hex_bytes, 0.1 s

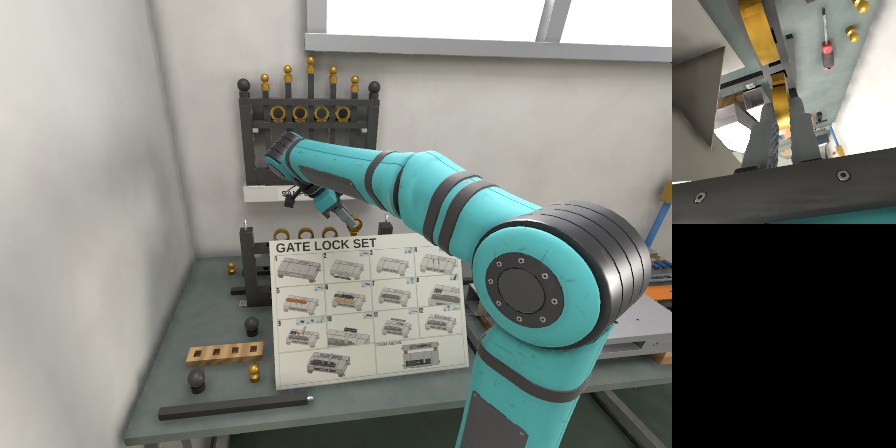R 45 370 774, 63 76 19, -14 -13 98, 12. Base. Camera 615, 1 44 90, 100 -3 0

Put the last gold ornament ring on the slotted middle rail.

83F802844800800800FFF800800800
